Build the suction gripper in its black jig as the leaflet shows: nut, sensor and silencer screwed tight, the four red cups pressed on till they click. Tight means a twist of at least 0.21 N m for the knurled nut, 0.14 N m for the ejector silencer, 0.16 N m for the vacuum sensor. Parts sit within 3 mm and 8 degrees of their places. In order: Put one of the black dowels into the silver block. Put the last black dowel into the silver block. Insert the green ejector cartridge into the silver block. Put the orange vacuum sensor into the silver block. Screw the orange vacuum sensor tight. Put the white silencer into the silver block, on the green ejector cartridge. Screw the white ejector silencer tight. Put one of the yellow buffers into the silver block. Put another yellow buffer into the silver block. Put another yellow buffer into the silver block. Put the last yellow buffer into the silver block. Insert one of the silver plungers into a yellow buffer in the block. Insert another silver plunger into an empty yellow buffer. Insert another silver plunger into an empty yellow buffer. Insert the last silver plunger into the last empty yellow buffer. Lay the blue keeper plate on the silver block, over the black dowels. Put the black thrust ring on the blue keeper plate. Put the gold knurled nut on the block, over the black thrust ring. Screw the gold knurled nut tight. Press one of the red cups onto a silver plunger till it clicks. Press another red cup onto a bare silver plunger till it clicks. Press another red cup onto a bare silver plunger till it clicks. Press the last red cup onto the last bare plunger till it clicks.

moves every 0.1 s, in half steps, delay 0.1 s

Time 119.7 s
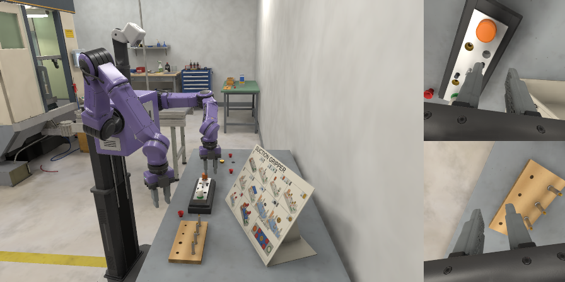C520 R456633461500600500584500555033e408512482 L501642545500600499599500517034e492570627

L573502610e500504595
L575500610e495506590
L573500608
L573500608
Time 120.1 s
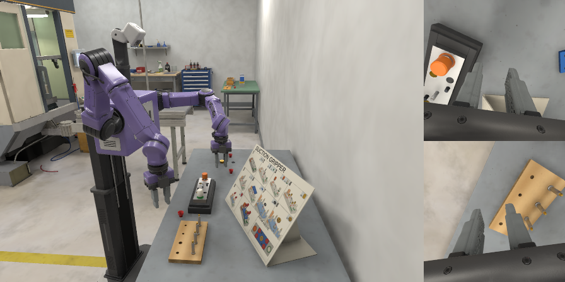C520 R456633461500600500584500555033e408512482 L514642564500600499599500517034e491571644

L573502608e485506573
L573500608e482510569
L573500608e483510559
L573502608e482506553
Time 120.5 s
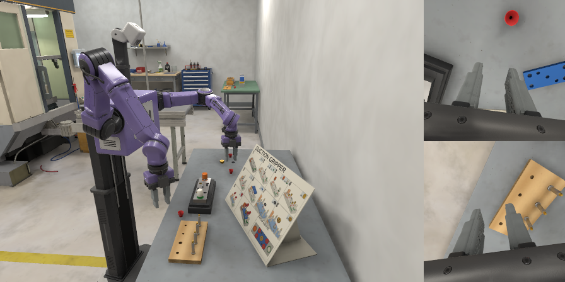C520 R455633461500600500584500555033e408512482 L527642583500600500599500517034e488572657

L570506603e484510545
L565512595
L547522568
L526530541
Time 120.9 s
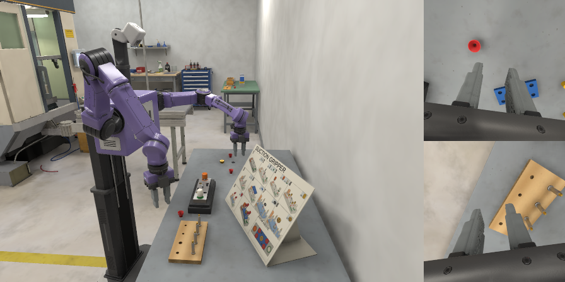C520 R456633461500600500584500555033e408512482 L539644600499600500599501517034e486574664

L508524515
hold
L500502500
hold
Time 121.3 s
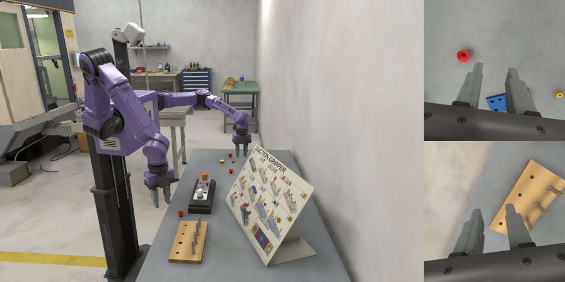C520 R455633461500600500584500555033e408512482 L540647602500600500599500517034e485575664

hold
B504500497
B514500488
B529499476
L507504495 B544499464
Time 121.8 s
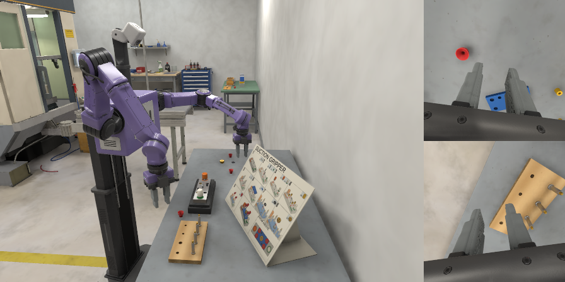C520 R455632459501600500585500553033e410512480 L542646599500600500599500515034e493575659

R509506493 B555498456
L509506493 B560497451
L503502495500502500500 B561497450
B556498455
